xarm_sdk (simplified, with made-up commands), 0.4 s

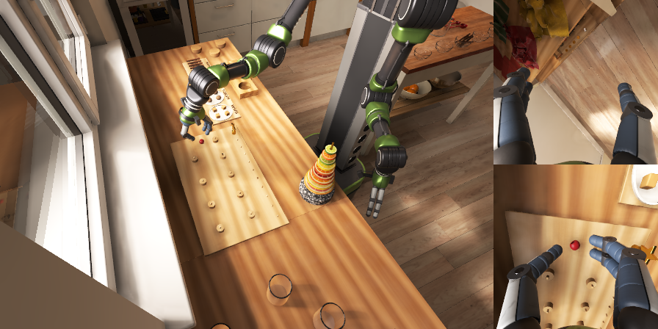R 745 -50 896, -12 -11 -99, -99 -4 12, 40, tips 0 -29 146, 12 28 147, -12 28 147. L 289 477 717, 31 34 -89, -76 -47 -45, 126, tips 0 75 145, 12 -74 147, -12 -74 147. Base. Camera 974 661 1640, -32 -52 -79, -85 53 0
right.set_servo_cartesian([745.1, -49.8, 896.5, 172.9, -5.9, -86.7])
right.set_gripper_position(270)
right.move_thumb(0.0, -29.0, 145.7)
right.move_index(11.5, 28.0, 146.7)
right.move_middle(-11.5, 28.3, 146.8)
left.set_servo_cartesian([289.0, 477.4, 717.1, -153.4, 6.5, -55.2])
left.set_gripper_position(850)
left.move_thumb(0.0, 75.2, 145.4)
left.move_index(11.5, -74.1, 146.5)
left.move_middle(-11.5, -74.1, 146.5)
base.move(0.0, 0.0, 0.0)

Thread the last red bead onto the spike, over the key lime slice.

right.set_servo_cartesian([744.5, -43.1, 876.6, 172.9, -5.9, -86.7])
right.set_gripper_position(274)
right.move_thumb(0.0, -29.1, 145.7)
right.move_middle(-11.5, 28.1, 146.8)
left.set_servo_cartesian([289.0, 477.5, 717.0, -153.4, 6.5, -55.2])
base.move(0.0, -0.1, 0.0)
